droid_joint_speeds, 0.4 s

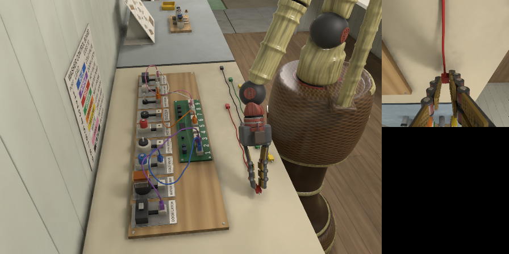R joints -51 -14 86 78 72 28 -120, 254 477 53, -15 53 -83, -96 -28 -1, 16. Torso joints 278. Base. Camera 348 1179 807, 13 -78 -62, -99 -15 -1

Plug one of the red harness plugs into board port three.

[0.07, 0.10, -0.75, 0.55, -1.40, 0.05, 0.62, 1.00, 0.000, 0.000, 0.000, 0.000]
